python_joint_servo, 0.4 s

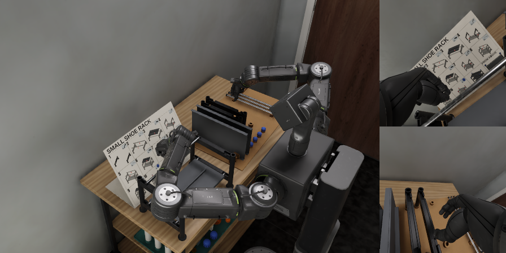R joints 132 72 -131 112 70 -71 94, 518 -378 232, 10 23 -97, 67 -73 -11, 31, tips 9 18 104, 18 61 105, 3 61 105, -8 34 55, -18 33 50. L joints 102 49 -94 118 65 -77 71, 521 142 246, 0 0 -100, -100 4 0, 0, tips 13 -35 104, 20 -42 105, 5 -41 105, -8 -34 51, -18 -33 46. Torso joints 712. Base. Camera -205 983 1407, 44 -60 -67, -81 -59 0
right.servo_j([2.298, 1.264, -2.291, 1.951, 1.214, -1.238, 1.638])
right.gripper.move(0.031)
right.move_thumb(0.009, 0.018, 0.104)
right.move_index(0.018, 0.061, 0.105)
right.move_middle(0.003, 0.061, 0.105)
right.move_ring(-0.008, 0.034, 0.055)
right.move_little(-0.018, 0.033, 0.050)
left.servo_j([1.774, 0.848, -1.638, 2.056, 1.127, -1.339, 1.234])
left.gripper.move(0.000)
left.move_thumb(0.013, -0.035, 0.104)
left.move_index(0.020, -0.042, 0.105)
left.move_middle(0.005, -0.041, 0.105)
left.move_ring(-0.008, -0.034, 0.051)
left.move_little(-0.018, -0.033, 0.046)
torso.move(0.712)
base.move(0.000, 0.000, 0.000)

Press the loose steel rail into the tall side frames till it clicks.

right.servo_j([2.227, 1.358, -2.283, 1.722, 1.139, -1.238, 1.564])
right.move_ring(-0.008, 0.034, 0.054)
right.move_little(-0.017, 0.033, 0.050)
left.servo_j([1.773, 0.849, -1.639, 2.056, 1.125, -1.338, 1.233])
left.move_thumb(0.013, -0.040, 0.103)
left.move_index(0.019, -0.039, 0.105)
left.move_middle(0.005, -0.040, 0.104)
left.move_ring(-0.008, -0.035, 0.051)
left.move_little(-0.018, -0.033, 0.047)
